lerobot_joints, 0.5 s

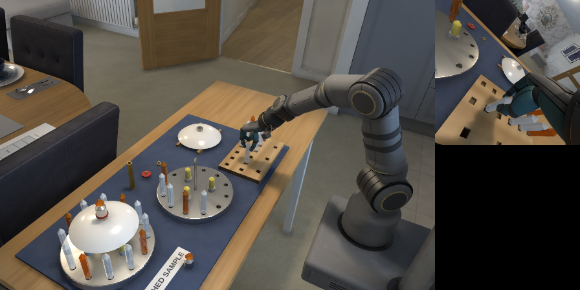R joints -35 16 -59 123 59 21 -59, 475 -124 917, 0 -1 -100, 98 -20 0, 6, tips 13 26 105, 13 53 106, 6 37 62. Torso joints 509. Base. Camera 143 774 1607, 36 -72 -59, -88 -47 4
{"j1.pos": -34.7, "j2.pos": 15.6, "j3.pos": -59.0, "j4.pos": 122.6, "j5.pos": 59.0, "j6.pos": 20.5, "j7.pos": -58.7, "grip.pos": 8, "thumb_x.pos": 12.7, "thumb_y.pos": 26.1, "thumb_z.pos": 104.9, "index_x.pos": 12.7, "index_y.pos": 52.9, "index_z.pos": 105.7, "middle_x.pos": 5.7, "middle_y.pos": 37.0, "middle_z.pos": 61.7, "t1.pos": 508.6, "forward.pos": 0.0, "left.pos": 0.0, "turn_left.pos": 0.0}

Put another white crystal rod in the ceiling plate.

{"j1.pos": -47.5, "j2.pos": 18.3, "j3.pos": -68.3, "j4.pos": 115.7, "j5.pos": 46.4, "j6.pos": 25.7, "j7.pos": -39.7, "grip.pos": 0, "thumb_x.pos": 13.7, "thumb_y.pos": 35.2, "thumb_z.pos": 101.9, "index_x.pos": 14.8, "index_y.pos": 44.0, "index_z.pos": 102.6, "middle_x.pos": 5.7, "middle_y.pos": 37.0, "middle_z.pos": 58.7, "t1.pos": 508.5, "forward.pos": -0.1, "left.pos": -0.1, "turn_left.pos": 0.0}
